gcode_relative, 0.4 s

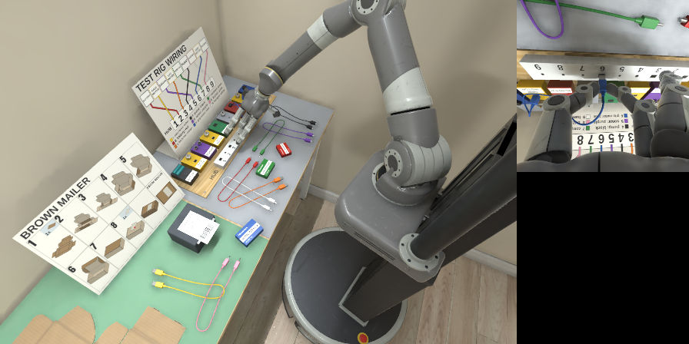R 691 -54 874, 39 19 -90, -28 96 8, 8, tips 0 -17 175, 30 102 174, 0 15 177, -30 95 176. Base. Camera 64 595 1777, 37 -44 -82, -76 -65 0

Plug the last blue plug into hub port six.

G91 G1 X0.6 Y0.2 Z-9.7 A-0.1 B-0.8 C-0.1 S0.0
